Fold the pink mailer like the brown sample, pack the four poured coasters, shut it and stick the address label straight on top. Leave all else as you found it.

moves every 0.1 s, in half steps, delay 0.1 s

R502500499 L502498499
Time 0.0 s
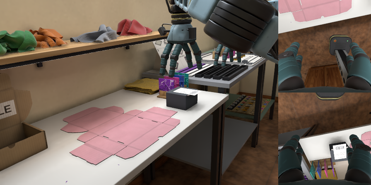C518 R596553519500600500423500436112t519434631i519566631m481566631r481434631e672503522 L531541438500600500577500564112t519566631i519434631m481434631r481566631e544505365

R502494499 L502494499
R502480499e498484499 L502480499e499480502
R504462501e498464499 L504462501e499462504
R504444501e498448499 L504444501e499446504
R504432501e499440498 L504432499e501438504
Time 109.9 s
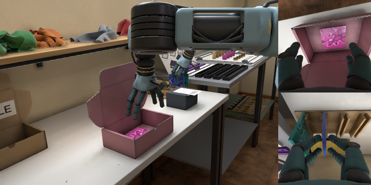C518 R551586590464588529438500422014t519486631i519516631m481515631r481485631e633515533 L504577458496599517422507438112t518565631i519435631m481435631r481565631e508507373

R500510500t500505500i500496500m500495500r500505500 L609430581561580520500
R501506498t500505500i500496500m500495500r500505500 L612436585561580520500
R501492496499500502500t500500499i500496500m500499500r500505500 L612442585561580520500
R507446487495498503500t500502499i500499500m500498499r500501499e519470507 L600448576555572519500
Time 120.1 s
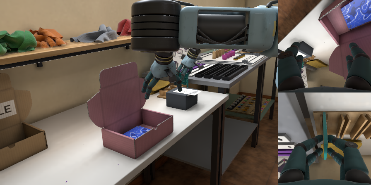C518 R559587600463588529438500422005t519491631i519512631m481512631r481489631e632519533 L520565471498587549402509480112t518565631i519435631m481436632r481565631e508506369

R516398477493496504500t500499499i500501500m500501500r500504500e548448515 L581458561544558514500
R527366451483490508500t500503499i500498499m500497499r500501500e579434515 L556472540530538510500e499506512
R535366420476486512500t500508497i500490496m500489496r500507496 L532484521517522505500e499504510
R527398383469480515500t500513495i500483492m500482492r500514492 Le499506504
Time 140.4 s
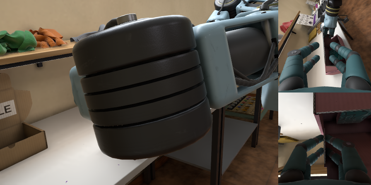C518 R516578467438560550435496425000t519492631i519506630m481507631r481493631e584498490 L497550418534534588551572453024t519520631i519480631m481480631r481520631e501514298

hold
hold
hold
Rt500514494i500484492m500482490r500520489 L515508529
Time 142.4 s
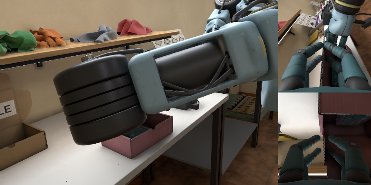C518 R517577466439562550437500422018t519482631i519516630m481517631r481483631e585497490 L508559446533530589555571456001t519506632i519489632m481487631r481507631e488524322

R556462469469500461500 Lt500479485i500535476m500537476r500470477
R563468496469500461500 Lt500475482i500538470m500540470r500467472
R567474528470500463500 L504500501t500476483i500537471r500467473
R565482559475500471500
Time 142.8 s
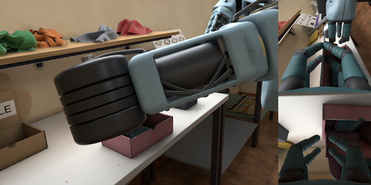C518 R525572462451578540437500422018t519482631i519517630m481518631r481483631e592489492 L509559446533530589555571456000t519504630i519492630m481491631r481503629e488524323

R553488580475498477500t500504500i500497500m500496500r500504500 L504502499501500502500t500477484r500468474
R506502595467490493500e612538544 L514516493512500516500
R455518608456484509500t500504500m500496500r500504500e593562539 L525532484523502529500
R414528620447478521500t500504500i500497500m500496500r500504500e564574531 L535548478536502543500
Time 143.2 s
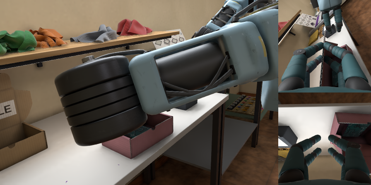C518 R533570473462589527438497421014t519485631i519515630m481515631r481485631e610489500 L509560446533529590554573457000t519504629i519492630m481491631r481503629e488525322

R395532625443476528500t500504500i500497500m500496500r500504500 L536558474542502552500
R385534614444476533500t500504500i500497500m500496500r500504500 L531564475545500555500
R378538594443478537500t500504500i500497500m500496500r500504500 L525564476543498555500
R371550551442478539500t500504500i500497500m500496500r500504500 L516554479535496547500
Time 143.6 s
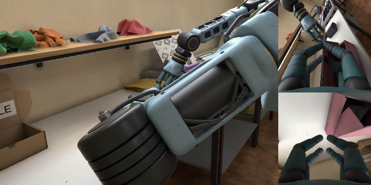C518 R518575490452588493451467420006t519490631i519512630m481511631r481489631e616502504 L515567443529517594533591473000t519504629i519492630m481491630r481504629e497542316

R366564508443478537500t500504500i500497500m500496500r500504500 L506538485526496534500t500478485m500537471r500466472
R368576467448480534500t500504500i500502500m500496500r500504500 L495506495512496518500
R377584441453484529500t500502499i500497499m500496498r500504498 L486478505501498502500
R404582425468490520500t500511494i500483492m500482491r500518491 L480456513495498495500
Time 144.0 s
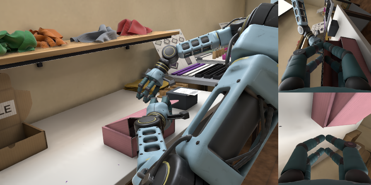C518 R497584495441571462469436429000t519494631i519510630m481507631r481493631e602523500 L516574441525507596514598489000t519504629i519491630m481493630r481505629e510556312

R434572421t500519488i500469481m500470479r500530479 L477448517490500489500
R465548437t500521487i500467478m500467476r500533476 L475448518490500491500
R485526461497500503500t500514492i500476486m500475484r500524484 L477454517492500492500
Rt500508495i500486492m500485491r500515491 L484468512t499478486m500535473
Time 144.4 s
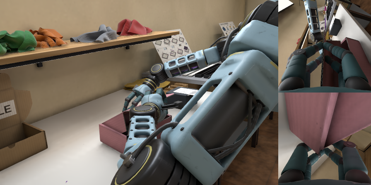C518 R484595484438560450478425438000t519497629i519507629m481505630r481495630e588536489 L513567443525510596519597485000t519503629i519491630m481493630r481505630e503550315

Rt500501499i500496498m500495497r500505497 L492482508
Rt500498500i500501500m500500499r500500499 L499490504500500500500
Ri500501500 L502496501499500502500
hold
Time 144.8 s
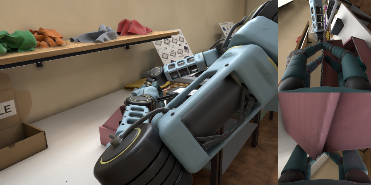C518 R483596482437559449478424438000t519494630i519507629m481506630r481494630e587538488 L510563445525512596522596483000t519504629i519491630m481493630r481505630e499546316

L502498501
Rt500510495i500486492m500484491r500516491
Rt500519488i500472481m500471479r500529479 L501500502505502505500
R507498504500508500500t500521486i500470477m500468475r500532475e508492510 L498508506520502526500e531550506
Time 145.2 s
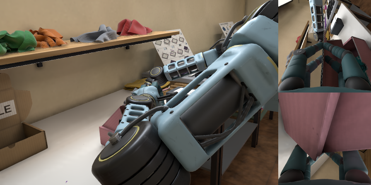C518 R483596482437559449478424438000t519494629i519507629m481506629r481494629e587538487 L510563445525512596522596482000t519504629i519491630m481493630r481505630e499546316

R513498507500514500500t500514491i500478485m500477483r500524483 L494516509537502547500
R513498507t500508496i500487492m500485491r500515491 L491528510555500566500
R511498505500508500500t500501499i500497498m500495497r500505497 L488536507565498575500e633636543
Rt500496501i500505501m500502500r500497500 L486542505569496576500e632620564
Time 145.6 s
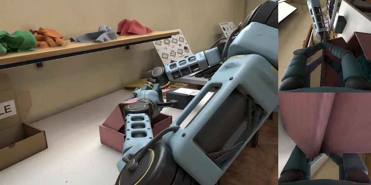C518 R484596483435559453475424439000t519495628i519506628m481505628r481495628e590536490 L510565446526501597504600498000t519503629i519491630m481493630r481505630e507557318

Rm500502500 L486542507567496574500t500479487r500464470e609590581
Rm500502500r500498500 L487536509561496566500e582566588
Rt500509496i500487493m500487492r500514492 L489528510552496555500t500484491i500530481m500529481r500470479e560546586
Rt500520489i500472482m500472481r500528481 L494518507533496538500t500494497i500511495m500511495r500489494e539528564
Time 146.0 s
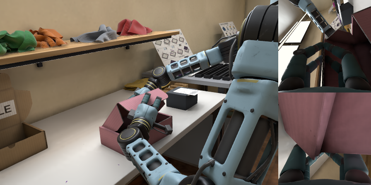C518 R485596483434559454474424440001t519492629i519509629m481508629r481492629e590536491 L507570447530477593466588533000t519504629i519491630m481493630r481505630e525573328

Rt500524485i500467475m500467474r500533474 Lt500501500i500499500m500499500r500501500
Rt500516490i500475483m500475482r500525482 Lt500503500i500497500m500497500r500503500
Rt500510494i500484490m500483489r500517489 Lt500505500i500496500m500496499r500505500
Rt500503499i500493496m500492496r500508496 Lt500513501i500490500m500489500r500513501
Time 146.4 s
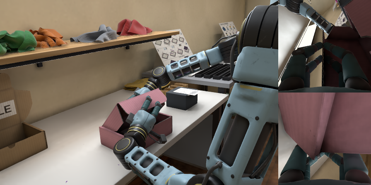C518 R485596483434559454474424440000t519496627i519506627m481505627r481495627e590536491 L507572448533469589452576544001t519505629i519488631m481490631r481507630e530577336

Rt500497502i500502501m500502501r500498501 Lt500512501i500490499m500488499
Rt500495502i500505502m500505502r500496502 Lt500510501i500492499m500491500r500509501
Rr500496501 Li500496499m500497500
Rt500502499i500497498m500496498r500504498
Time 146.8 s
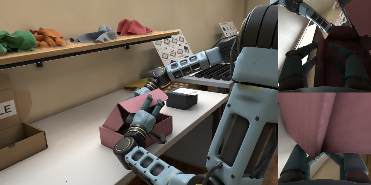C518 R485596483434559453474424440000t519493629i519508628m481507628r481493628e590536491 L506572448533469589452576544027t519518630i519475631m481479631r481519631e530577336

Rt500515492i500480488m500479487r500521487 L502496499497500495500i500502499
Rt500524484i500467475m500466474r500533474 L507482496473500470500i500504500
Rt500519487i500472479m500471478r500529478 L511466490447500443500i500506499e455464420
Rt500512492i500481487m500480486r500520486 L511450490426500420500i500507500e406430401
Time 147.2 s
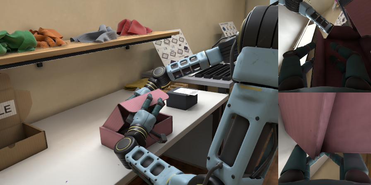C518 R485596483434559453474424440000t519496627i519506627m481505627r481495627e590536491 L507572448532471590455579541031t519520631i519472631m481479631r481520631e530576334

Rt500506497i500489494m500488493r500512493 L510442494422500413500i500507500e359390413
Rt500500501i500499500m500497499r500503499 L502448499432500422500i500506500
Rt500495503i500506503m500505503r500495503 L493458494446498438500i500503500
Ri500506503m500504502 L483468469465498460500
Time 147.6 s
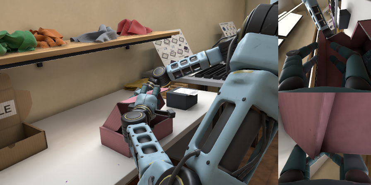C518 R485596483434559453474424440000t519495628i519506627m481506627r481494627e590536491 L508565448526497597494600504024t519520631i519479631m481479631r481520631e512563320

Rt500497501r500497501 L474474433479498476500
Rt500509495i500487493m500486492r500514492 L468478394
Rt500521487i500471481m500471480r500529480 L462482370
Rt500525484i500466474m500467473r500533473 L450484361501508498500e554464407
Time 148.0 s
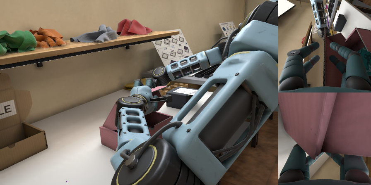C518 R485596483434559453474424440001t519492629i519509628m481507628r481493628e591536491 L504560440524508597513599489023t519520631i519480631m481479631r481520631e505550311

Rt500519488i500473480m500472479r500528479 L444484367502514499500e558484430
Rt500512493i500481487m500480486r500520486 L450466392e550496451
Rt500506497i500489494m500488493r500512493 L463448420503512505500e532498471
Rt500500501i500498499m500498499r500502499 L469444461497530526500e482496512
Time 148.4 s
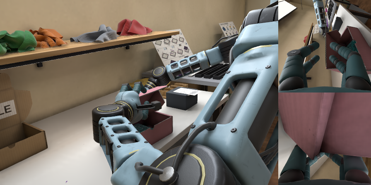C518 R485596483434559453474424440000t519496627i519506627m481505627r481495627e590536490 L496557419529508595514598487023t519520631i519480631m481479631r481520631e513545298

Rt500495503i500506503m500505503r500495503 L469450492493554552500
L463458515490572570500
Rt500497501m500503502r500497502 L460462525487580579500
Rt500509495i500487493m500486492r500514492 L461462529484584583500
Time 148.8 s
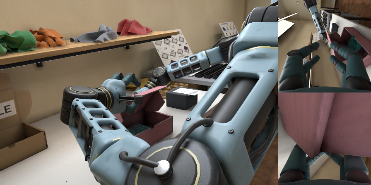C518 R485596483434559454474424440001t519492630i519509628m481508629r481492629e590536491 L491550415548518586490598485023t519520631i519480631m481479631r481520631e507544304

Rt500521488i500471481m500471480r500529480 L465458532484584585500e402456667
Rt500524484i500466474m500467473r500533473 L467456533484586585500e417434666
R504498499t500494503i500508504m500509504r500491504 L470458536484586585500t500507500i500493500m500494500r500507500e433416660
Rt500493503m500510504r500490504 L484466545484584585500t500519500i500481500m500482500r500518500e449398646
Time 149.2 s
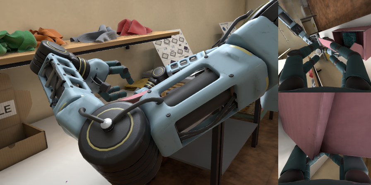C518 R485596483434559454474424440000t519496627i519505627m481505627r481495627e591536491 L485546419566550556443582494023t519520631i519480631m481479631r481520631e491540328

Rt500493504m500510504r500490504 L499474560486582583500t500530500i500470500m500471500r500529500e464382627
Rt500497502i500504502m500505502r500495502 L509482569486582583500t500530500i500468500m500469500r500531500e481376617
Rt500500501i500501501 L514488572487580581500e496378609
Rt500498500i500504500m500504500r500496500e495502497 L516490572487580581500e511390606
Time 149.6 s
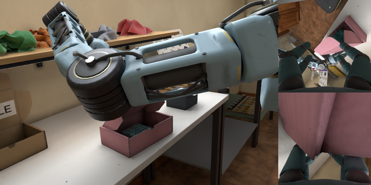C518 R485596483434559453474424440007t519489631i519512630m481514631r481486631e591536491 L483543427555581522417550523076t519547631i519455632m481456632r481544632e485524350

Rt500509495i500487493m500487493r500513493 L518494573487578579500e523400599
Rt500519489i500472483m500472483r500529483 L519500577490568568500e532424597
Rt500526483i500463473m500463473r500537473 L520510582492554554500e539450595
Rt500518489i500473481m500475482r500525482 L522524589495534534500m500499500e545478597
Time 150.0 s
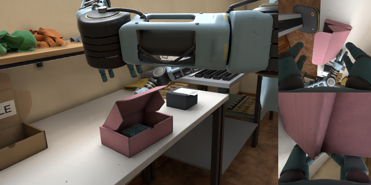C518 R485596483434559453474424440000t519495628i519506627m481506626r481494626e591536491 L485542438520598499419518556097t519556631i519443631m481444631r481556632e487508366

Rt500511494i500482489m500483490r500517490 L523534593e551494596
Rt500505498i500491495m500492496r500508496 L523536587
Rt500498501i500500499m500501501r500499501 L522532574
Rt500494502i500508503m500508503r500491503 L516522548
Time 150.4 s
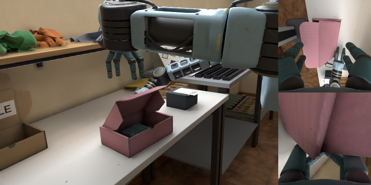C518 R485596483434559453474424440000t519495628i519505627m481506626r481495626e591536491 L487547452505600494426508567097t519556631i519443631m481443631r481556631e494505381

Rt500494502m500508503 L512512526
Rt500500499i500499499m500499499r500501499
Rt500513493i500480489m500480489r500520489
Rt500523485i500467476m500467476r500533476
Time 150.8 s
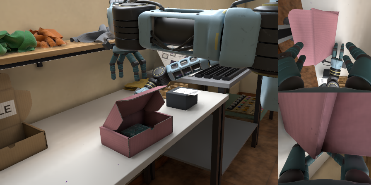C518 R485596483434559453474424440005t519490629i519511629m481512629r481488629e591536491 L488549459505600494426508567097t519556631i519443631m481443631r481556631e498505387

Rt500520487m500471479r500529479
Rt500514493i500480487m500480487r500520487
Rt500507496i500489493m500488493r500512493 L503500497
R504498499500502500500t500501500i500497499m500497499r500503499 L513510497497502497500
R508498500500504500500t500495503i500507503m500507503r500493503 L527522499494502492500
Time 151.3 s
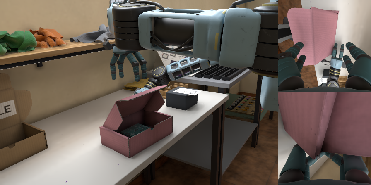C518 R485596483434559453474424440000t519494627i519505626m481505626r481495626e591536491 L489550459505600495427507567097t519556631i519443631m481443631r481556631e498505387

R512498501500506500500t500493503i500509504m500509504r500491504 L539534500489504487500
R514498502i500508503m500508503r500492503 L548540500486504484500
R512498501500504500500t500504498i500495497m500494497r500506497 L549544501486504484500
Rt500517491i500477486m500476486r500524486 L550544499486504484500
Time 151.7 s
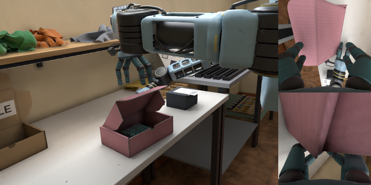C518 R486596484433559455473424441008t519488630i519512629m481513629r481487629e593536492 L495555459512599489429516568097t519556631i519443631m481443631r481556631e501508389

Rt500525484i500466475m500465475r500535475 L548550492489504487500
Rt500519488i500473480m500473480r500527480 L542558480
Rt500512493i500482488m500482488r500518488 L536566472
Rt500505498i500490495m500490495r500510495 L531568469
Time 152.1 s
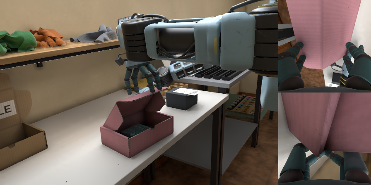C518 R487596484433559456472424441000t519495626i519505625m481505626r481495626e594536493 L502563458518597482431525568097t519556631i519443631m481443631r481556631e503513392

Rt500499501i500499500m500499500r500501500 L529564470503500503500e474532464
Rt500493503i500509504m500509503r500491503 L526558474510500511500
Rt500493503i500509504m500509503r500491503 L520552478518500519500i500501500
Rt500496502i500506503m500506502r500494502 L514546485525500523500
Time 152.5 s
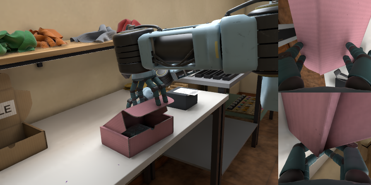C518 R487596484433559456472424441001t519491629i519508627m481509627r481491627e594536493 L506573454515598485431521569098t519556631i519442631m481443631r481556631e498518386

Rt500511495i500486493m500486493r500514493 L506536493523500521500
Rt500522487i500470480m500470480r500530480 L498526499519500515500m500501500
Rt500524485i500468476m500467476r500533476 L490516508
Rt500515491i500478484m500478485r500522485 L486510515503500503500
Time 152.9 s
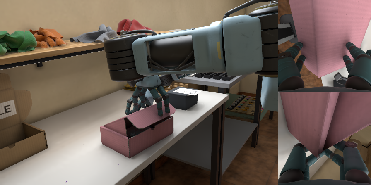C518 R487596484433559456472424441000t519495626i519505626m481505625r481495625e594536493 L506579453504600496429506570098t519556631i519442631m481442631r481556631e494521380

Rt500509495i500486491m500486492r500514492 L481508518498500499500i500502501
Rt500502499i500495497m500495498r500505498 L478506521493500494500i500503501m500504501
Rt500496502i500504502m500504502r500496502 L478506521493500494500i500505502
R501498496t500493504i500509504m500510504r500491504 L478506521494500492500i500506502m500506502
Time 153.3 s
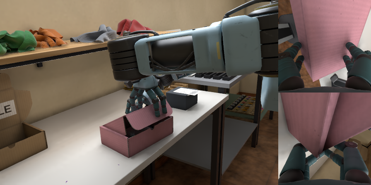C518 R487596484433559456472424441000t519494627i519505626m481506626r481494626e594536493 L504580456506600495429508570101t519556631i519439630m481439630r481556631e496521382

Rt500494503 L480508520493500494500i500507502m500507502
Rt500503498i500497498m500496498r500504498 L481512518495498495500i500508502m500508502
Rt500517491i500480488m500477487r500523487 L487516511500498500500i500508502m500508502
Rt500525484i500469476m500465475r500534475 L495520503507500506500m500509502
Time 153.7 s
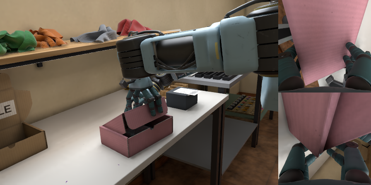C518 R487596484433559456472424441000t519491628i519507627m481510628r481490628e594536493 L501582459509599491430513570100t519557631i519440631m481440630r481557631e500522387

Rt500519489i500474481m500473481r500526481 L503522495511500511500i500508501
Rt500512493i500482488m500482488r500518488 L506524491511500511500t499501500m500509502
Rt500506497i500491495m500491495r500509495 L506520493510500509500i500509502m500510503
Rt500499501i500499500m500499500r500501500 L503514495
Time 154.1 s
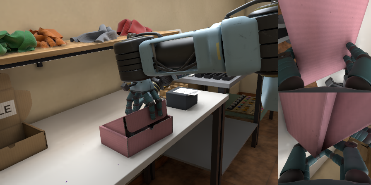C518 R487596484433559456472424441000t519494627i519504625m481505625r481495625e593536493 L501584459504600496429505571099t519558631i519442631m481441631r481558631e498523385

Rt500493503i500509504m500509504r500491504 Lt500499501r500499500
Rt500493503i500510504m500509504r500491504 Lm500509502
Rt500496501i500507502m500506502r500494502 Lt500498501r500498500
Rt500511495i500489494m500486492r500514492 Lt500497501r500497500
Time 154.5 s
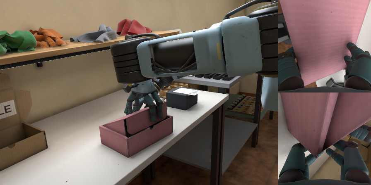C518 R487596485433559456472424441004t519488630i519508627m481512629r481488629e593536493 L501585459502600499429502571099t519559631i519444631m481443631r481559630e497523383

Rt500522488i500475483m500470480r500530480 Lr500497501
Rt500524486i500472479m500467477r500533477 Li500506501
Rt500515492i500480487m500479487r500520487 L501508498498498499500t499496501r500496501
Rt500508496i500489494m500488494r500512494 L503510497501498502500i500505501r500496501
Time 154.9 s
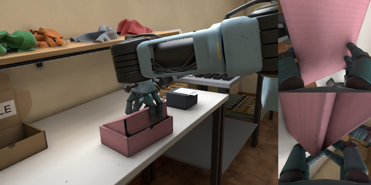C518 R487596484433559456472424441000t519494627i519504625m481505625r481495625e593536493 L501585459502600499429502571099t519559631i519444631m481443631r481559630e497523383

Rt500502500i500497499m500497499r500503499 L503512495503500503500
Rt500496502i500507503m500506503r500494503 L506512493503500503500t500495501m500507501r500495501
R506496508t500493503i500510504m500509504r500491504 L506502491499500498500i500504501r500495502e498494499
R511484530 L509486490494502492500
